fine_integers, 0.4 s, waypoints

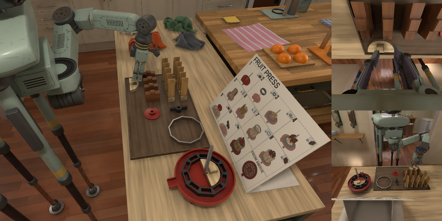R 533 125 90, -24 6 -97, -25 -97 0, 38. Base. Camera 301 -699 702, 30 64 -71, 91 -42 0
53269,12513,8968,-30608,3892,3904,3807,0,0,0

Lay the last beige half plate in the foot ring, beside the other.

52760,14775,8171,-30525,3964,3954,3808,33,-53,-1
